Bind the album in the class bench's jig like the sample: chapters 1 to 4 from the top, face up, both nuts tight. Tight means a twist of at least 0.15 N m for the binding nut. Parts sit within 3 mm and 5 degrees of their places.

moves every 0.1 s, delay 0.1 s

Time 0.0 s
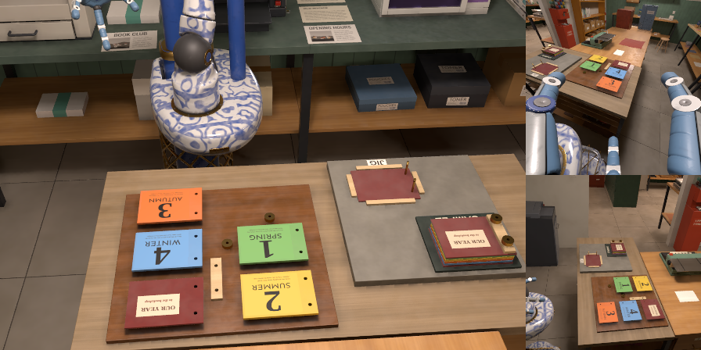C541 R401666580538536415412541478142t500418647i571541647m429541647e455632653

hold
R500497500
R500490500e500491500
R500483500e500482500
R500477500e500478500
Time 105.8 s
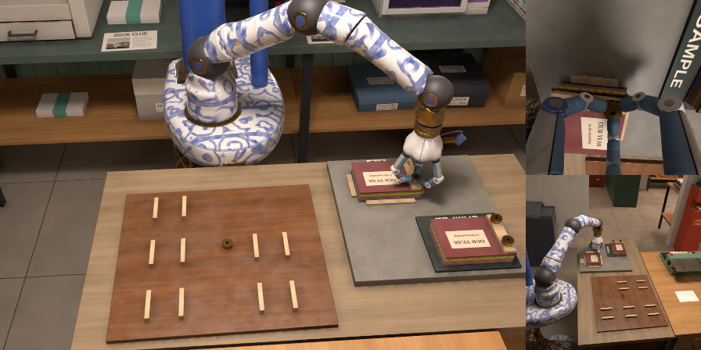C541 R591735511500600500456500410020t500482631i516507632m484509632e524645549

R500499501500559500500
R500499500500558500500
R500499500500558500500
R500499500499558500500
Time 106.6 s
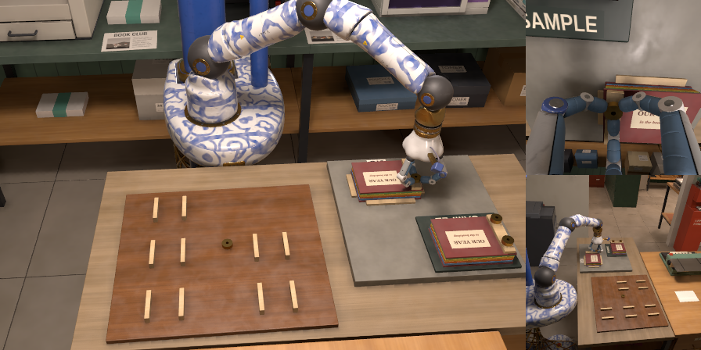C541 R591735511500600500408500540020t500482631i516508632m484509632e529646558

Rt500501499i495499497m504497497
Ri496499498m503498498
R500499500500498500500t500500499i499500499m501499499
R500499500500495500500t500500499i501500500m500501500
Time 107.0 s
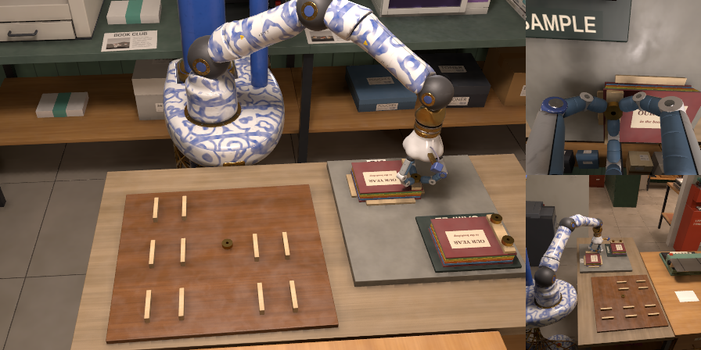C541 R591735511500600500408500539021t500482631i516508632m484510632e529646558

R500499500500484500500t500499500i501500500m499500500
R500499500500471500500t500498501i501501500m499501500
R500500499500458500500t500497501i501501500m498501500
R500500500500448500500t500496500i503502499m497502499
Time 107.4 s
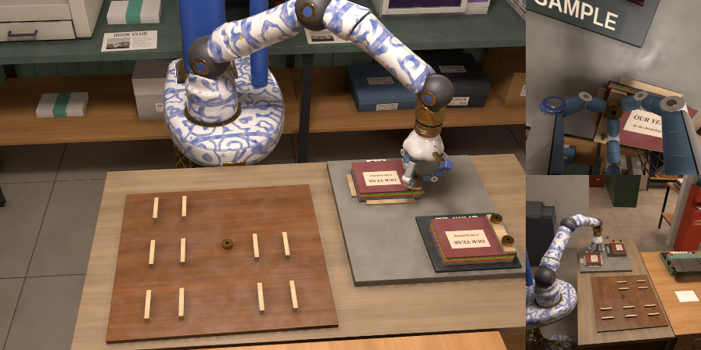C541 R591735511500600500401500516024t500480631i518509633m482510632e529646557

R499500500500445500500
R499500500500444500500i503501500m498501500
R500499500500444501500t500499501i502501501
R500499500500443501500t500499501i501501501m499500501
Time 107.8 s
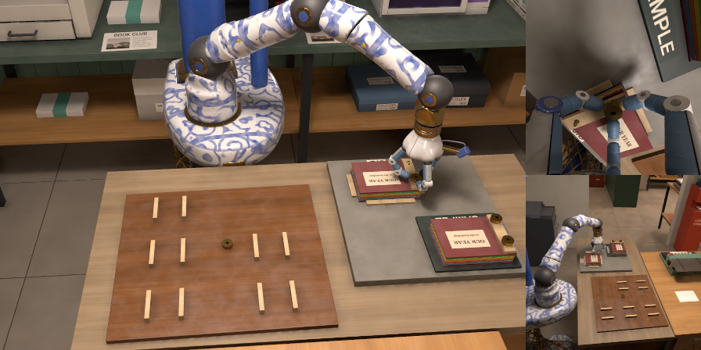C541 R591735511500600500428500431031t500477631i521511632m480512631e526645552

R500500500500443500500t500499501
R499500500500444500500i500501500
R499500500500444500500
R500500500500444500500
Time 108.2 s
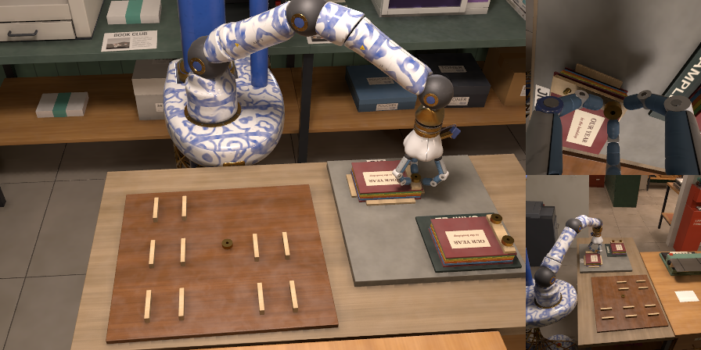C541 R591735511500600500495500400033t500476632i521512633m479512632e523645548

R500500500500444501500
R500500500500444501500
R500500500500444501500
R500500500500443500500
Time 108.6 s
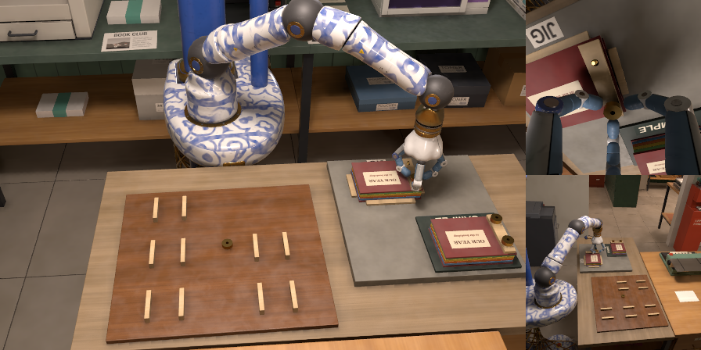C541 R591735511500600500579500439033t500475632i521512633m479512632e521645544

R500500500501444500500
R499500500500443501500
R500500500500443501500
R500500500500444500500
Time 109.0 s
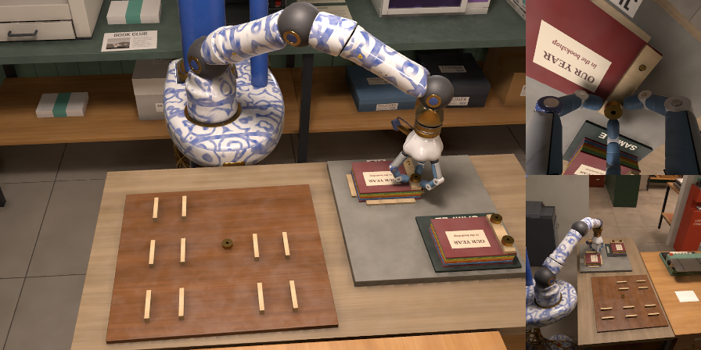C541 R591735511500600500598500520033t500475632i521512633m479512632e519646539

R500500500500443500500
R499500500500443501500
R500500500500444501500
R500499500500443500500
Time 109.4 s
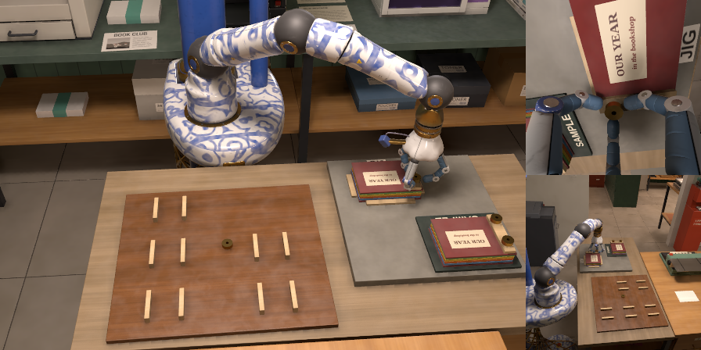C541 R591735511500600500549500587033t500475632i521512633m479512632e517648535

R500499500500444500500
R500500500500443500500
R500500500500444500500
R499500500500444501500
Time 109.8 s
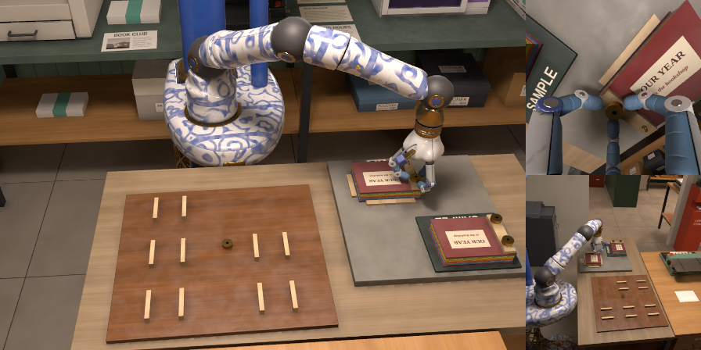C541 R591735511500600500466500594033t500475632i521512633m479512632e515651531

R500500500500443501500
R500500500500448500500e495508490
R500500501500467500500
hold
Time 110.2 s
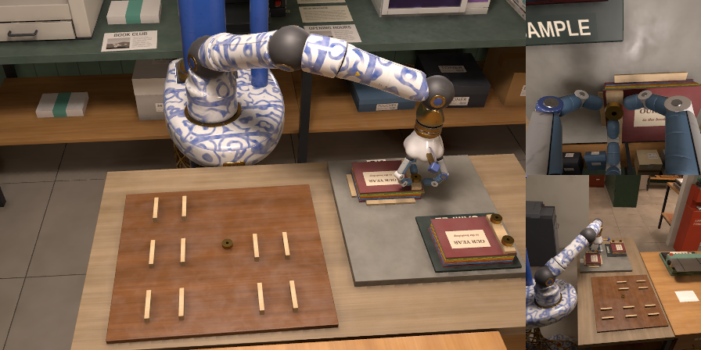C541 R591735511500600500412500547033t500475632i521512633m479512632e513654527

R500500501
R500500500500500500500
hold
hold
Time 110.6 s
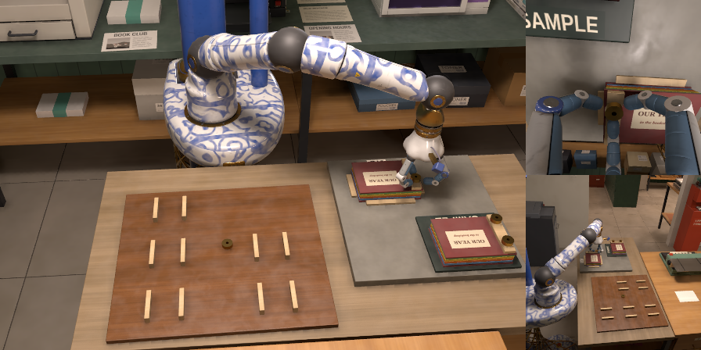C541 R591735511500600500407500538033t500475632i521512633m479512632e513655526

R499500501t500503500i498499500m502499500
R499500500500502500500t500505500i496498500m504498500
R499500500500505500500t500505500i496498500
R500500500500511499500t500504500i496498500m504498500
R500500500500530499500t500503500i496498500m503498500
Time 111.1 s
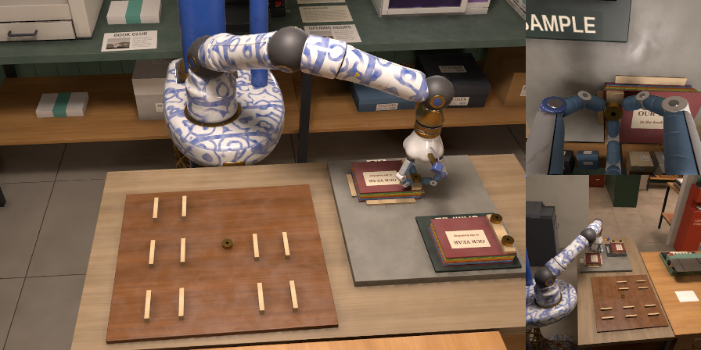C541 R591735511500600500409500541026t500480632i518510633m482510632e513655526

R499499500500548500500t500502498i495497497m505497497
R500499500500556500500t500507495i489494492m511493492
R500500500500559500500t500510493i485492489m515491489
R500499500500559499500t500508495i487494491m512492491
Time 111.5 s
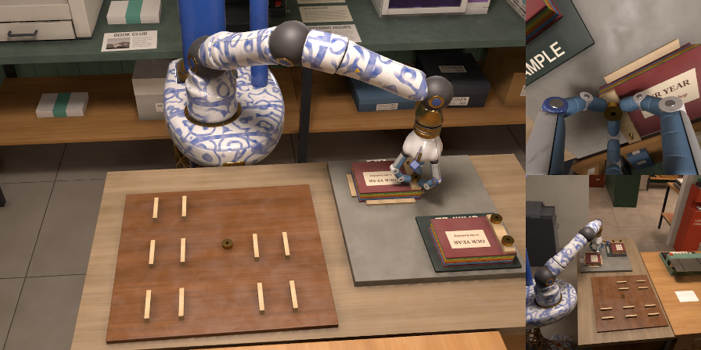C541 R591735511500600500450500587020t500482632i516508632m484509632e514652529

R500498500500558499500t500507496i489495493m510493493
R500498500500558500500t500506497i490495494m509494494
R500499500500559500500i491496494
R500499500500558500500t500505497i492496495m508495495
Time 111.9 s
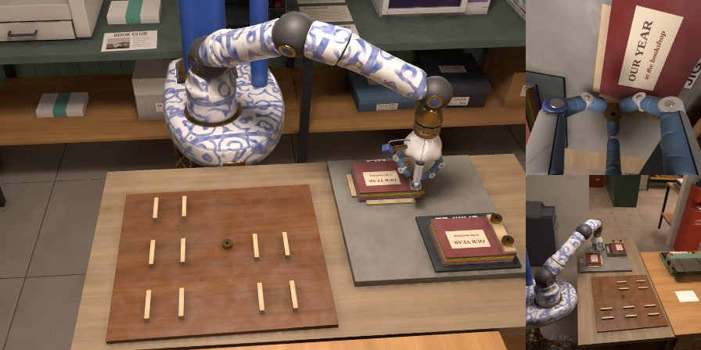C541 R591735511500600500537500593019t500482632i515508631m485509631e516649534

R500498500500558500500t500504497m507496495
R500499500500559500500i493497495
R499499500500558499500i493497496m506496496
R499498500500558499500
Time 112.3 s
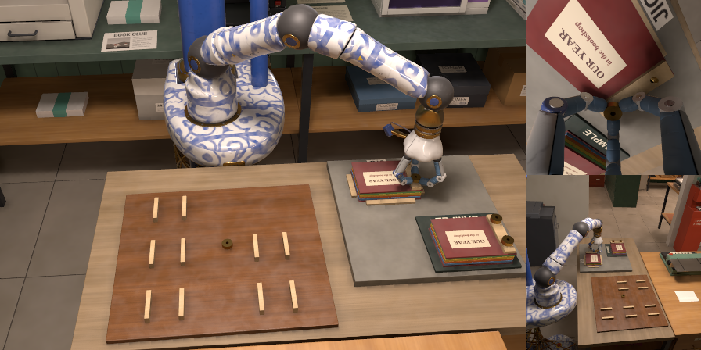C541 R591735511500600500595500530020t500481632i515508632m485509632e518647538

R500498500500558500500
R500499500500558500500
R500499500500559499500
R499499500500558499500
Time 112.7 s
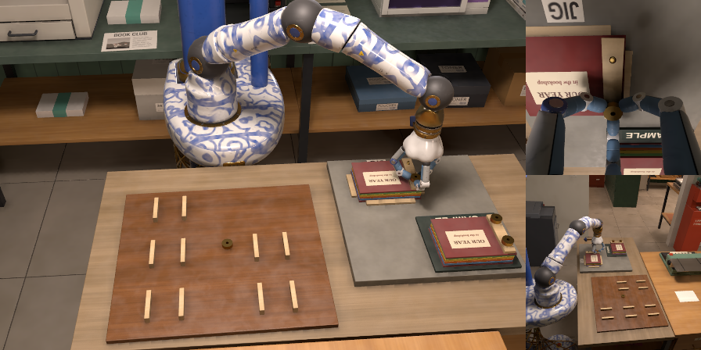C541 R591735511500600500584500445020t500481632i515508632m484509632e521646543

R499499500500558500500
R500499500500559500500
R500498500500559500500m507495495
R500498500500559499500
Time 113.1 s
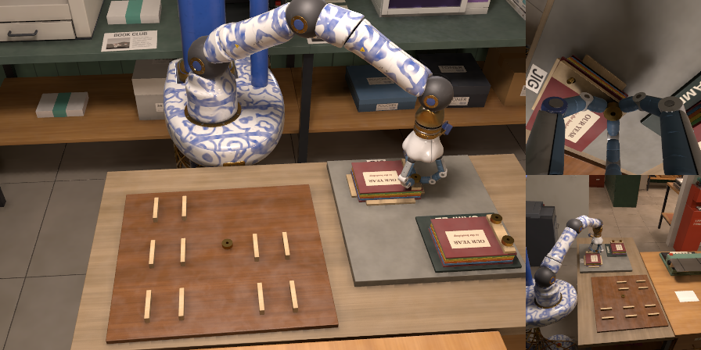C541 R591736511500600500522500402020t500482631i516508632m484509632e523645548

R500499500500558499500
R500499500500558500500
R500499500500558500500
R500498501500558500500
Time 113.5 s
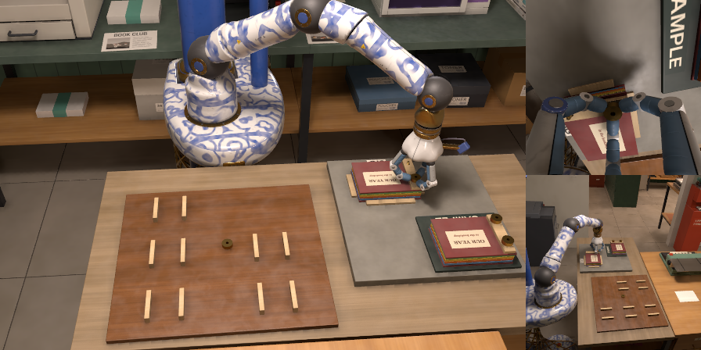C541 R591736511500600501429501430020t500481631i515508632m484508632e526645552

R500498501500558500500
R500499500500558500500
R500499500500554500500
R500499500499533500500
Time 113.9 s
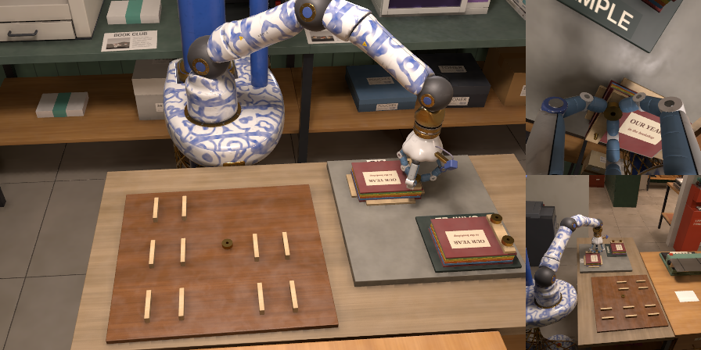C541 R591736511500600501401500510020t500482631i515508632m484508632e529646557

R500499500499512500500
R500499500500502500500
hold
Rt500503498i495497497m506496496
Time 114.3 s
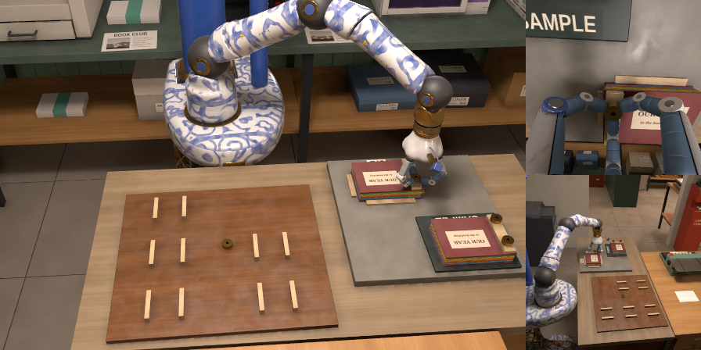C541 R591736511500600500408500539020t500482631i515509632m484508632e530646559

R500499500500498500500t500501499i498499499m502499499
R500499500500494500500t500499500i501500500m499500500
R500498500500484500500t500499500i501501500m499501500
R499498500500472501500t500498500i501501500m499501500
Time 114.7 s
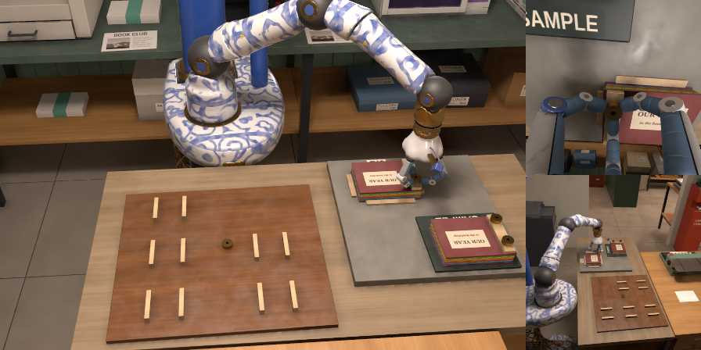C541 R591736511501600500407500535022t500481632i516509632m483509632e530646558

R499500501500458501500t500497500i502501500m498501500
R500500500500448500500t500496500i503502499m497502500
R500500500500444500500
R499500500500444500500i502501500m498501500
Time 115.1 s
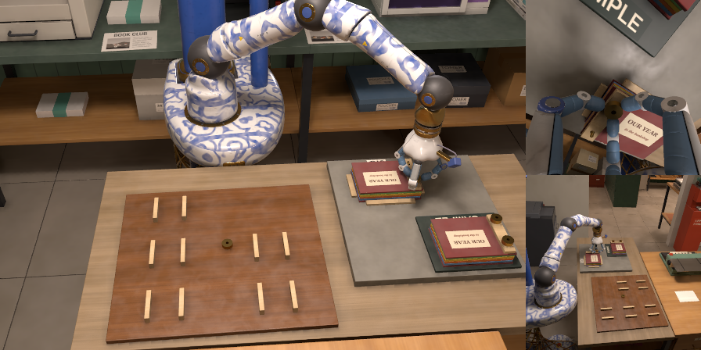C541 R591735511500600500403500477027t500478632i518511632m481510632e528645555

R499499500500444500500m498501500
R500499500500444500500t500499501i501501501
R500500500500444501500m499501500
R500500500500444501500
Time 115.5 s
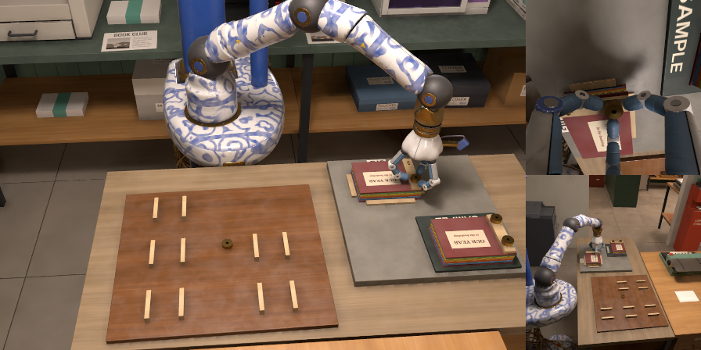C541 R591735512500600500454500411032t500476632i520512632m479512632e525644551

R500500500500444500500i501500500
R500500500500444500500
R500500500500443500500
R500500500500443501500
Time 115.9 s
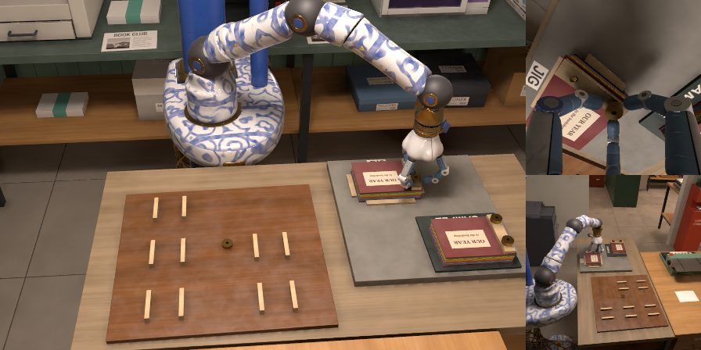C541 R591735512500600500536500407033t500475633i521512633m479512632e522645546

R499500500500444501500
R499500500500445500500
R500500500500444500500e492504486
R500500500500444501500
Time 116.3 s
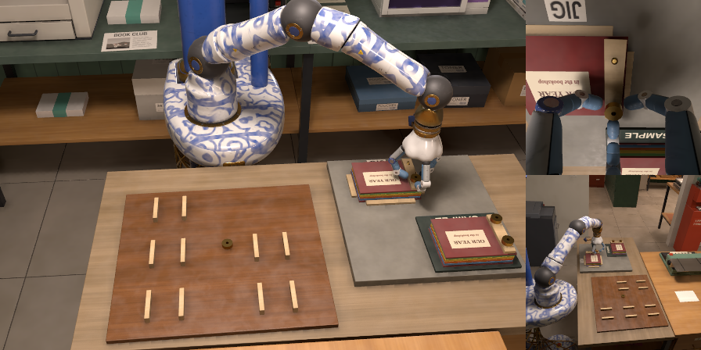C541 R591735511500600500594499467033t500475633i521512633m479512632e520645542

R500500500500443501500
R500500500500444501500
R500499500500444501500
R500499500500444500500
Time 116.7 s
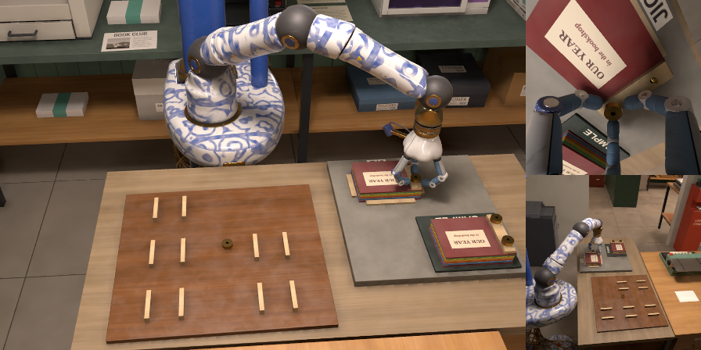C541 R591735511500600500587500550033t500475633i521512633m479512632e517647537

R500500500500443500500
R499500500500444501500
R500500500500444501500
R500500500500444500500
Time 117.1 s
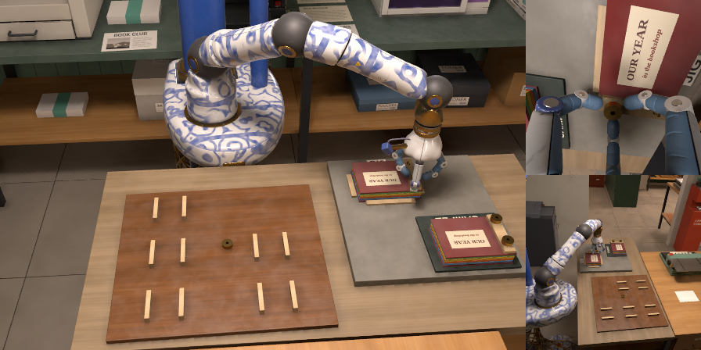C541 R591735511500600500519500598033t500475633i521512633m479512632e515650532

R500500500500443500500
R499500500500443501500
R500500500500444501500
R500500500500448500500
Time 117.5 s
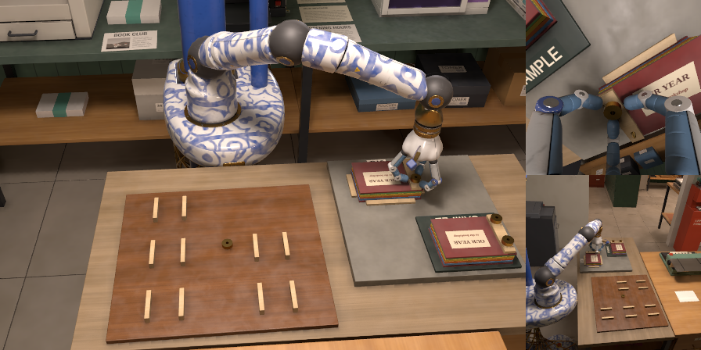C541 R591735511500600500438500579033t500475633i521512633m479512632e514652529

R499500500500468500500
R500500500500488500500
hold
hold
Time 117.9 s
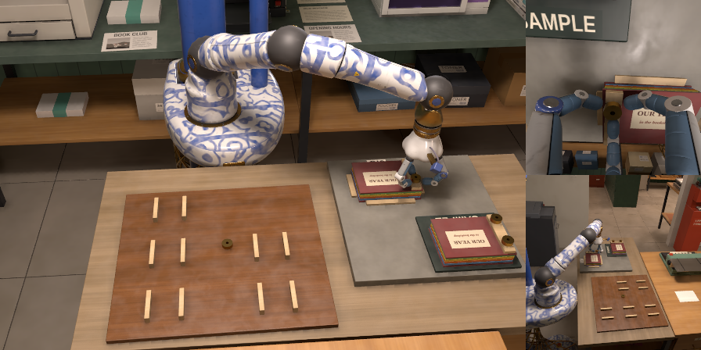C541 R591735511500600500408500539033t500475633i521512633m479512632e513654527

R500499500500501500500t500503500i498499500m502499500
R500499500500502500500t500505500i496498500m504498500
R500500501500505500500t500505500i496498500
R500500501500512500500t500504500i496498500m504498500
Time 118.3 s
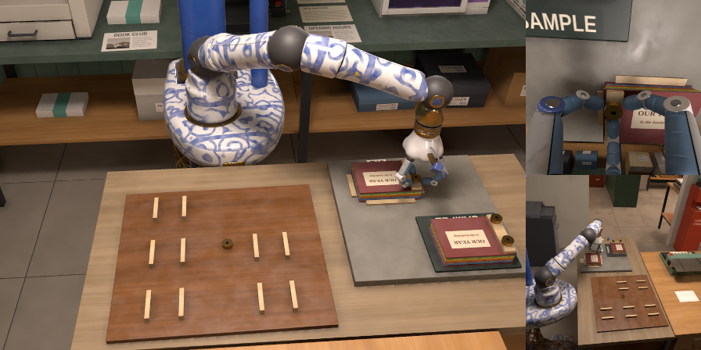C541 R591735511500600500408500539031t500477633i521512633m479512632e513654527

R500499500500530499500t500503500i496498500m504498500
R499499500500548499500t500501499i496498498m503498498
R499500500500556500500t500506495i489493492m510494493
R500500500500559500500t500512491i484491486m515491487e504496506
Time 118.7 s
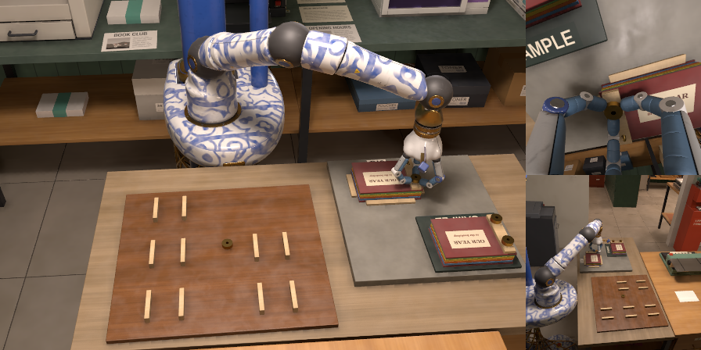C541 R591735511500600500433500575022t500481633i516509633m484509632e513652529

R500499500500559499500t500510493i487493490m512492490
R500498500500559499500t500508495i488494492m510493493
R500498500500558500500t500507496i490495494m509494494
R500499500500558500500m508494495
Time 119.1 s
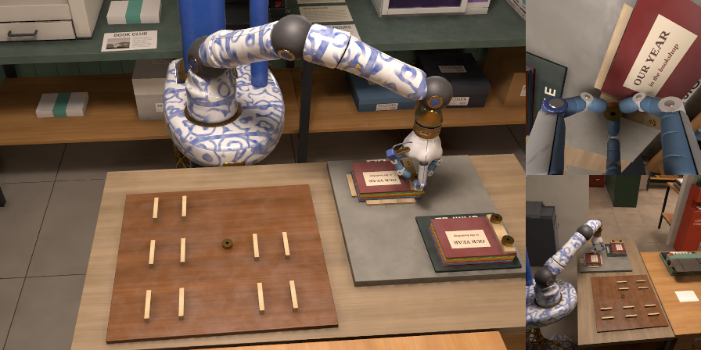C541 R591736511500600500505500600018t500482631i515508631m486509630e515650532

R499499500500559499500t500506496i491495494
R499498500500558499500i491495495m507494495
R499499500501559500500t500505497i492496495m507495495
R500499500501558500500
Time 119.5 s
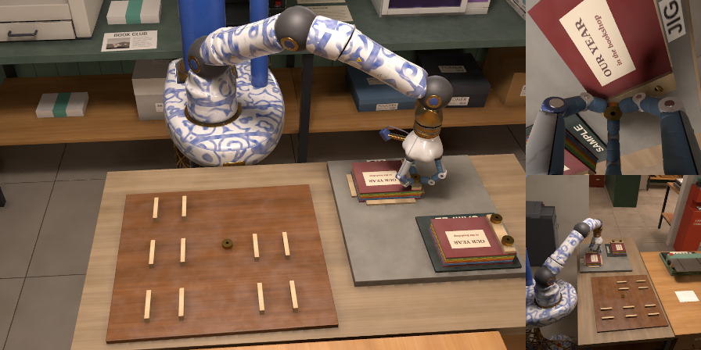C541 R591735511500600500587500550019t500482631i515508631m485509631e517647537

R500498500500558500500i493496495
R500499501499559499500i493496496m506495496
R500499501499559499500
R499499500500558500500
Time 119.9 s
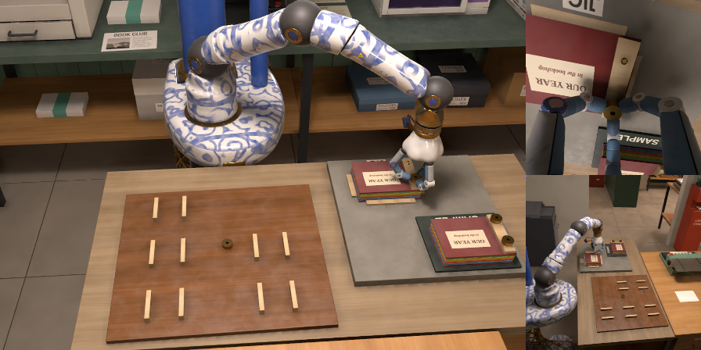C541 R591736511500600500593500464019t500482631i515508631m485508631e520646541

R499499500501558500500t500505497
R499499500500558499500
R499498500500559499500
R500498500500559500500i493496496
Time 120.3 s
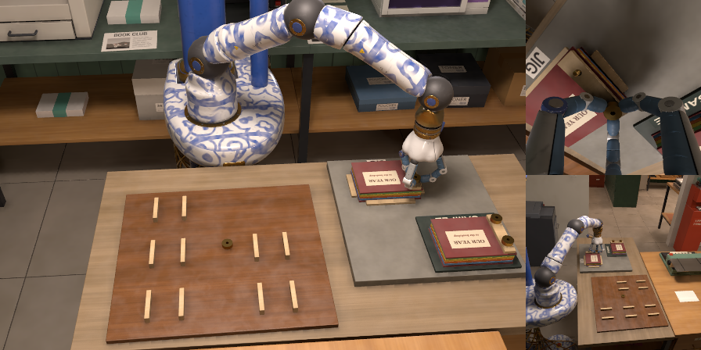C541 R591736511500600500531500405019t500482631i515508631m485508631e522645546

R500499501500558500500
R500499501500558500500
R500498500500558500500
R500499500499559500500
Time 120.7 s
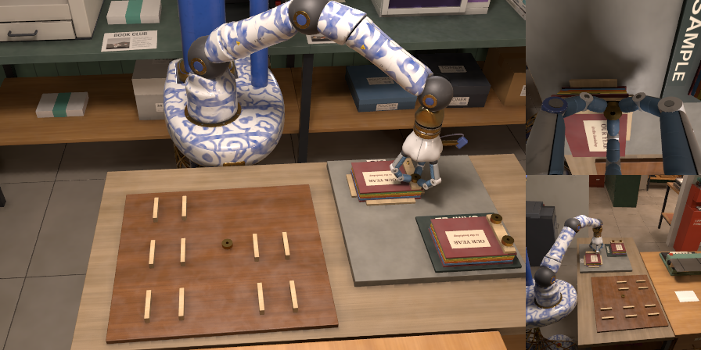C541 R591736511500600501446501416019t500481631i515508632m485508631e525645551

R500499500499559499500
R500498500500559499500
R500498500500558500500
R500499501500554500500t500504498i494497496m505495496
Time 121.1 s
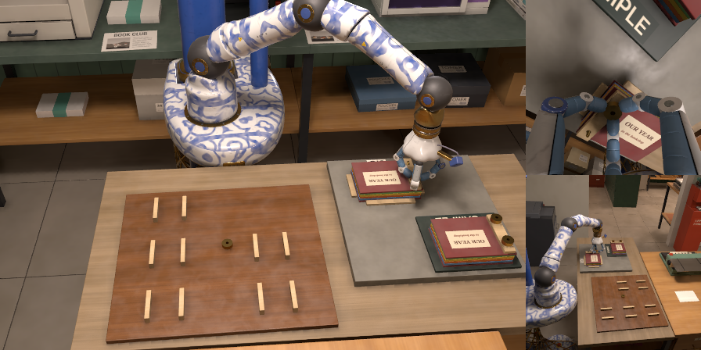C541 R591736511501600500401501489020t500481632i515508632m485508631e528645555

R500499501500533500500
R500499500500512500500
Rt500503498i496497497m504497497
Rt500504497i495496496m505496496
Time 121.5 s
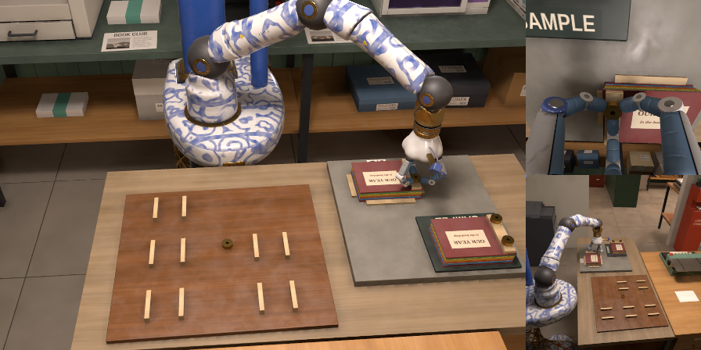C541 R591736511500600500409500541020t500481632i515509632m485508631e529646558

Rt500503498i496497497m504497497
R500499500500498500500t500501499i498499499m501499499
R500498500500494500500t500499500i500501500m499500500
R500498500500483500500t500499500i501501500m499500500
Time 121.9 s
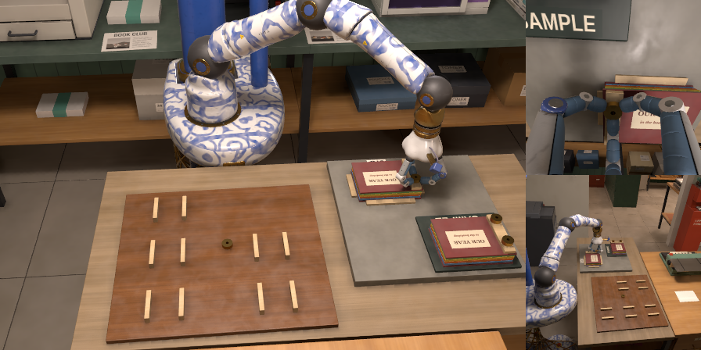C541 R591735511501600500408500539021t500481632i516509632m484509632e529646558

R500499500500471501500t500498500i501501500m499501500
R500499500500458501500t500497500i502500499m498501500
R500500500500448500500t500495500i504501499m496502500
R499500500500445500500t500497500
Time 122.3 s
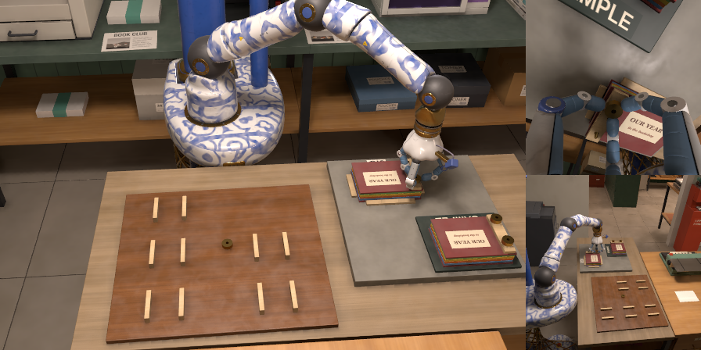C541 R591735511500600500401500488026t500478632i518511632m482509632e528646556

R499500500500444500500i503502500m498502500
R500499500500444500500
R500499500500443500500i501501501
R500500500500444500500t500500501m499501501
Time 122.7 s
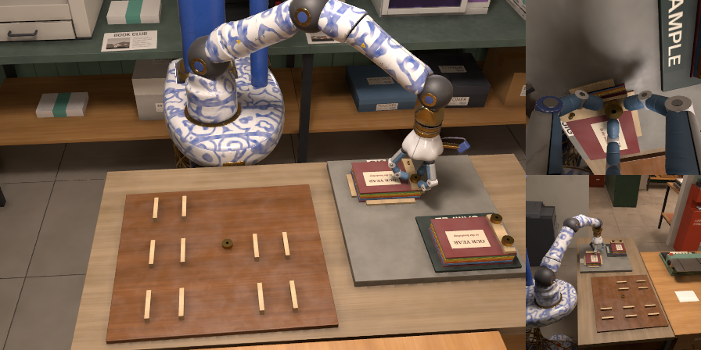C541 R591735511500600500435500424032t500476632i521512632m480511632e525645552

R500500500500444501500
R500500500500444501500
R500500500500443500500
R499500500500443500500
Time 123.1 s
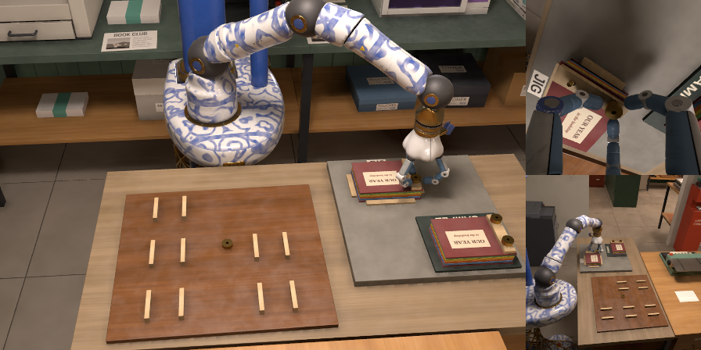C541 R591735512500600500515500401033t500476633i522512633m479512633e523645547

R499500500500443500500
R500500500500443501500
R500500500500444501500
R500500500500444501500
